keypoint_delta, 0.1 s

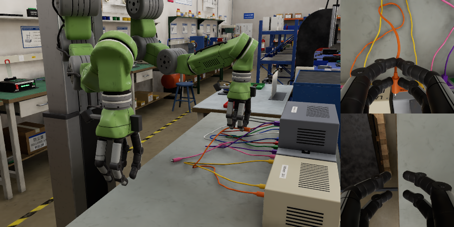R -110 296 627, 0 100 0, 41 0 91, 18, tips 18 -17 147, 18 17 147, -18 17 147, -18 -17 147. L 220 307 1010, -3 100 1, 50 1 86, 0, tips 18 3 146, 18 -7 146, -18 -13 145, -18 8 145. Base. Camera 487, 0 25 97, 100 2 0

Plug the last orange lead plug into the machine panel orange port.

R500500500502500504498500496t500499500i500501500m500500500r500500500 L530524505501499500504499499t500470479i500541469m500542472r500461472 B500500500
